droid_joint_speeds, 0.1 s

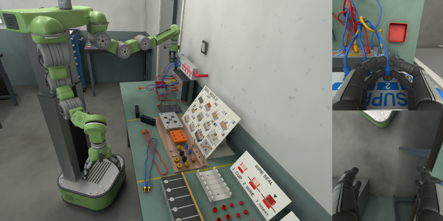R joints 34 -18 65 64 55 -142 -14, 405 -419 52, 0 0 -100, 82 57 0, 126, tips 18 -74 147, 18 74 147, -18 74 147, -18 -74 147. L joints 50 61 29 20 55 -141 -58, 479 671 258, 1 1 -100, -47 88 0, 7, tips 19 12 146, 18 -11 146, -18 -13 146, -18 14 146. Torso joints 698. Base. Camera 787 -938 756, -17 83 -52, 97 24 6

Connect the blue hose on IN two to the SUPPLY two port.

[0.01, -0.01, 0.00, 0.00, 0.00, 0.00, 0.00, 0.00, 0.000, 0.000, 0.000, 0.000, 0.000, 0.000, 0.000, 0.000, 0.000, 0.000, 0.000, 0.000, 0.00, -0.02, 0.03, 0.00, 0.01, -0.01, 0.01, 0.80, 0.000, 0.000, 0.000, 0.000, 0.000, 0.000, 0.000, 0.000, 0.000, 0.000, 0.014, 0.006, 0.000, 0.000, 0.000, 0.00]
